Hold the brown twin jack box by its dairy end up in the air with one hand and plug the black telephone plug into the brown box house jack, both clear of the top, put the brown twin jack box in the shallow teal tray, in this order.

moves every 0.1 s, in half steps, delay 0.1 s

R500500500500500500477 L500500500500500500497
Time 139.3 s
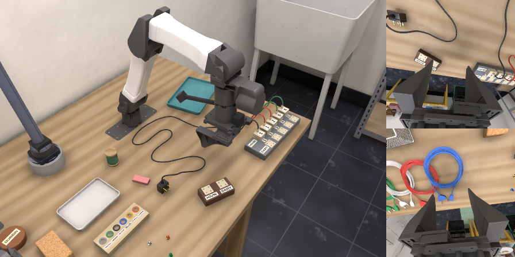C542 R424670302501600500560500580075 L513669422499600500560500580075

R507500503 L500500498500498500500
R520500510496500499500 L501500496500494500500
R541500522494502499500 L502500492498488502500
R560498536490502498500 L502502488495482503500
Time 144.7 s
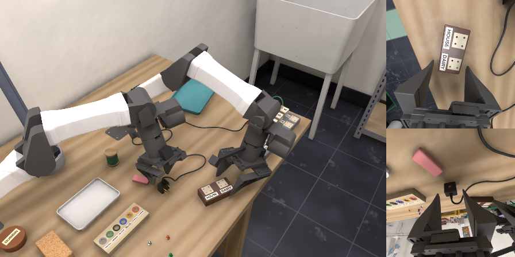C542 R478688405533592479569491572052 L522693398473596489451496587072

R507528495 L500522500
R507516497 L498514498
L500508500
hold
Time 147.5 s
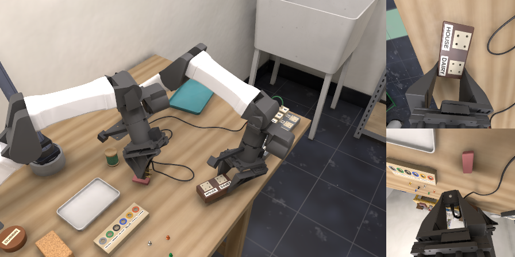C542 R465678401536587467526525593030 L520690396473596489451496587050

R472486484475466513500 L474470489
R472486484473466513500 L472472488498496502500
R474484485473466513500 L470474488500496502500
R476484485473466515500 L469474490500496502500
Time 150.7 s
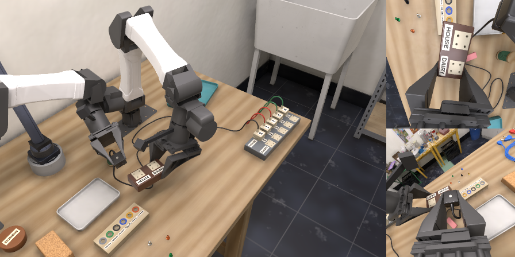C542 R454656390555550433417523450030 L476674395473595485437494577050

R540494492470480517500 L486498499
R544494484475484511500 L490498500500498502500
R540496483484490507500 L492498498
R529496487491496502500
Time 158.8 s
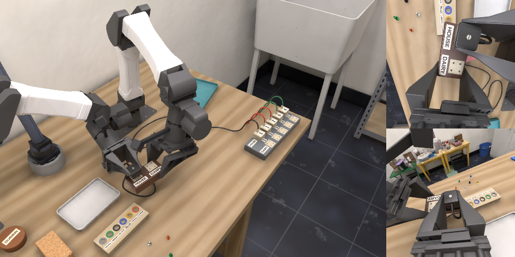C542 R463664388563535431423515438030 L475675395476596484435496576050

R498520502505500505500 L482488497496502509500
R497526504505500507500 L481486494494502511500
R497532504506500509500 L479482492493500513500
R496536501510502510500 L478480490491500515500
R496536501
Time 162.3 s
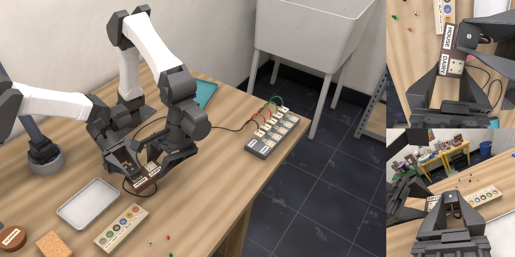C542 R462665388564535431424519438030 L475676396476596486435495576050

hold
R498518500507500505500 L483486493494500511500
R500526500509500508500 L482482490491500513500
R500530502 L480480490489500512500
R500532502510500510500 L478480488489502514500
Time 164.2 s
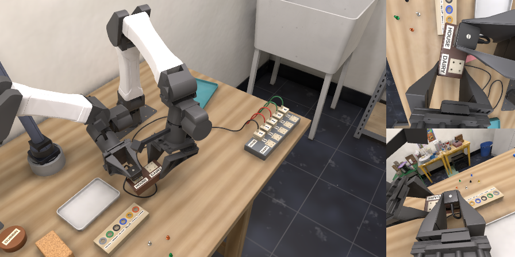C542 R463665388564534431423519439030 L475675395476596485435496576050

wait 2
R498496498504500499500 L492502500499500506500
R495482495505500495500 L504514501500500502500
R489476496503500494500 L515522505
R484476497 L531524508495500503500
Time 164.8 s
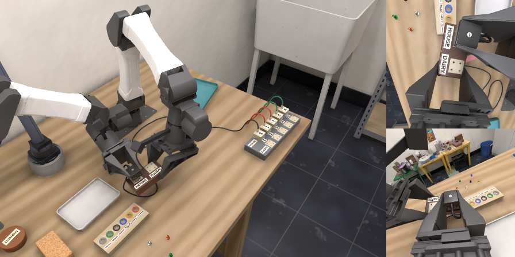C542 R462664387564534431424521439030 L475677395476596485435495575050

R485482495 L549524512495500507500
R487486495 L564524515492500511500
L576526517491500513500
L580528518489498512500
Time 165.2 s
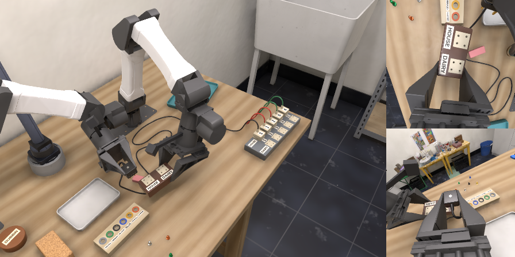C542 R459660386565534432424522439030 L486682398472595483435494576050

L574540517490498510500
L559550511492498509500
L537554507492500509500
L520550502
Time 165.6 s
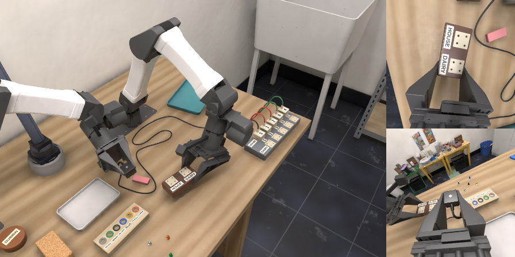C542 R459660386565534432424522439030 L498690401467592479434494575050

L508538500495500505500
L505526497497498504510
L501514496
hold
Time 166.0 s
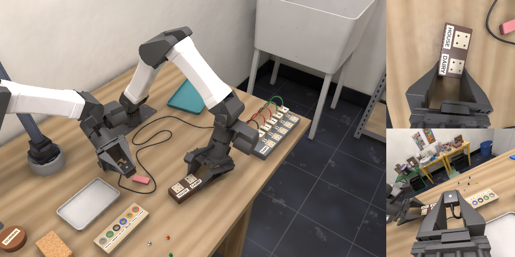C542 R459660386565534432424522439030 L500697402465591477434494575054

hold
L498502498
L491502492496500499500
L486502487494500499500
L481504484
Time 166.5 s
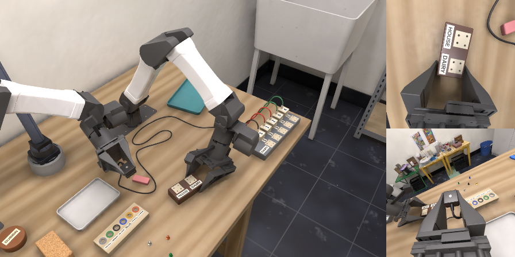C542 R459660386565534432424522439030 L500697401465591476434494575060

L479504482496500501500
L481504484495498503460
L486504489497498506460
L492502488497498504460
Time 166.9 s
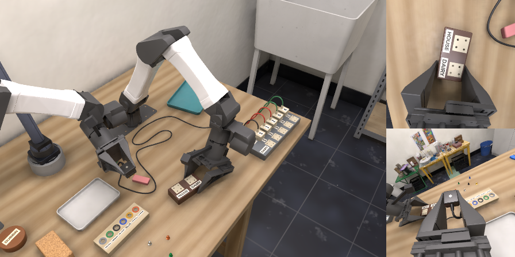C542 R459660386565534432424522439030 L498697400467591475434497575050

L499504494500500500490
L501504496498500500490
L503504496498500500490
hold
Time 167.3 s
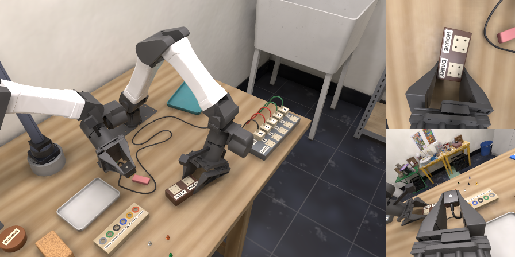C542 R459660386565534432424522439030 L497697399465590474434496575050

hold
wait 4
L500504498500500498510
hold
hold
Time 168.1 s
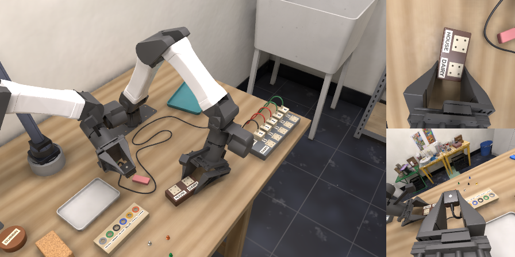C542 R459660386565534432424522439030 L497697398465590473434496575060

hold
L498504498
L493504493
L492504490
L490504490
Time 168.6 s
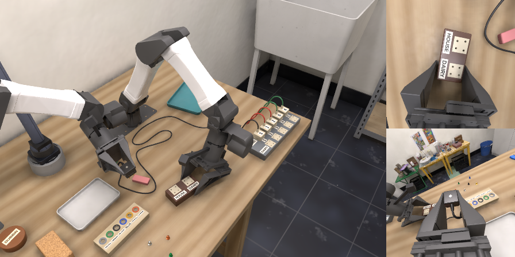C542 R459660386565534432424522439030 L497697398466590473434497575060

L491504492500500500460
L493504495500500502460
L499502494498500500460
L501502496500498500490
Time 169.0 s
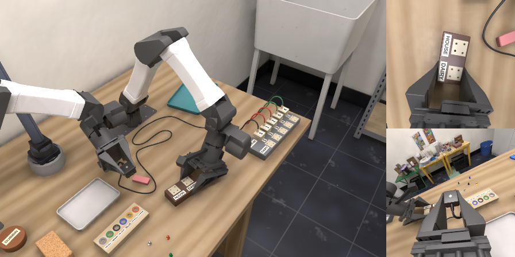C542 R459660386565534432424522439030 L495697397465590474434496575050

L501504496500498500490
L501504496500500500490
hold
L502502498
hold
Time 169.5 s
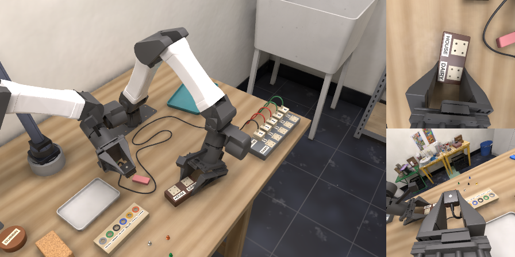C542 R459660386565534432424522439030 L495697397465590474434496575050

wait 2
L500494498
L500482500
L496462499500500498500
L489444496501500496500
L471432490504502491500
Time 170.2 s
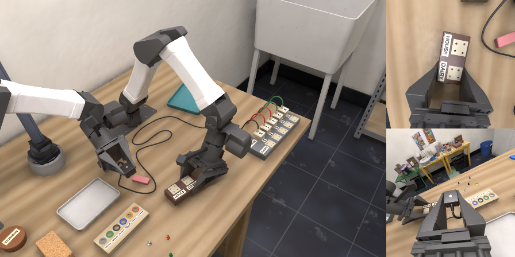C542 R459660386565534432424522439030 L495694397465590474434496575050

L450428486509502485500
L430432482510504482500
L420440482509504483500
L421458487508502489500
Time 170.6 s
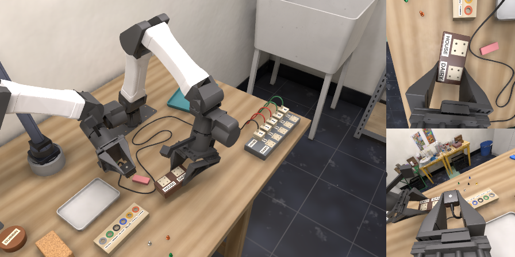C542 R459660386565534432424522439030 L486681394475595479436500576050

L426472492505500495500
L444484495
L462490497
L480496498
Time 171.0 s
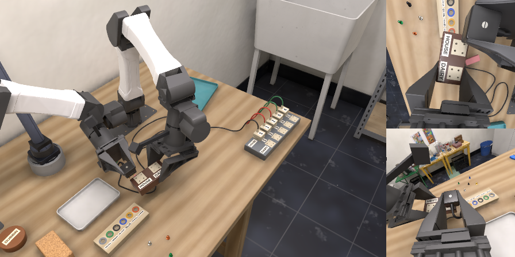C542 R459660386565534432424522439030 L474676393479596482436500577050

hold
L498498500
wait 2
R500500502
R501504504500500500500
